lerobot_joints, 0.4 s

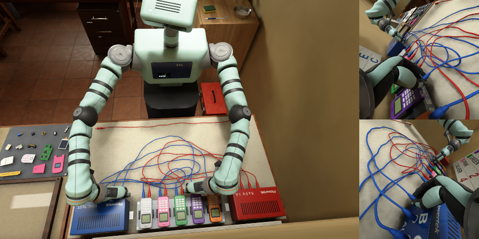R joints 78 44 -46 43 138 -103 -45, 634 -232 54, 0 0 -100, 3 100 0, 5, tips 12 29 105, 19 47 105, 6 48 105. L joints 84 27 -49 43 127 -92 -35, 635 58 54, -1 0 -100, -3 100 0, 6, tips 14 -31 104, 20 -49 106, 5 -49 105. Torso joints 201. Base. Camera 786 -40 892, -51 7 -86, 8 100 4
{"right_j1.pos": 78.3, "right_j2.pos": 44.0, "right_j3.pos": -46.5, "right_j4.pos": 43.4, "right_j5.pos": 137.7, "right_j6.pos": -103.1, "right_j7.pos": -45.1, "right_grip.pos": 7, "right_thumb_x.pos": 12.2, "right_thumb_y.pos": 29.0, "right_thumb_z.pos": 105.0, "right_index_x.pos": 19.1, "right_index_y.pos": 46.7, "right_index_z.pos": 105.2, "right_middle_x.pos": 5.6, "right_middle_y.pos": 47.5, "right_middle_z.pos": 105.5, "left_j1.pos": 84.2, "left_j2.pos": 27.4, "left_j3.pos": -49.3, "left_j4.pos": 43.5, "left_j5.pos": 126.5, "left_j6.pos": -91.7, "left_j7.pos": -35.0, "left_grip.pos": 7, "left_thumb_x.pos": 13.7, "left_thumb_y.pos": -30.8, "left_thumb_z.pos": 104.3, "left_index_x.pos": 20.4, "left_index_y.pos": -49.0, "left_index_z.pos": 106.1, "left_middle_x.pos": 5.2, "left_middle_y.pos": -49.1, "left_middle_z.pos": 105.0, "t1.pos": 200.7, "forward.pos": 0.0, "left.pos": 0.0, "turn_left.pos": 0.0}

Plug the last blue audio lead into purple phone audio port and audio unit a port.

{"right_j1.pos": 74.5, "right_j2.pos": 47.9, "right_j3.pos": -45.0, "right_j4.pos": 53.5, "right_j5.pos": 134.0, "right_j6.pos": -96.7, "right_j7.pos": -45.8, "right_grip.pos": 13, "right_thumb_x.pos": 12.6, "right_thumb_y.pos": 26.1, "right_thumb_z.pos": 105.2, "right_index_x.pos": 18.8, "right_index_y.pos": 49.8, "right_index_z.pos": 105.4, "right_middle_x.pos": 5.9, "right_middle_y.pos": 51.0, "right_middle_z.pos": 105.7, "left_j1.pos": 81.5, "left_j2.pos": 31.2, "left_j3.pos": -49.7, "left_j4.pos": 53.8, "left_j5.pos": 121.7, "left_j6.pos": -86.2, "left_j7.pos": -33.6, "left_grip.pos": 14, "left_thumb_x.pos": 13.6, "left_thumb_y.pos": -27.5, "left_thumb_z.pos": 104.6, "left_index_x.pos": 20.5, "left_index_y.pos": -52.1, "left_index_z.pos": 106.1, "left_middle_x.pos": 5.2, "left_middle_y.pos": -52.2, "left_middle_z.pos": 105.2, "t1.pos": 200.7, "forward.pos": -0.1, "left.pos": 0.0, "turn_left.pos": 0.0}
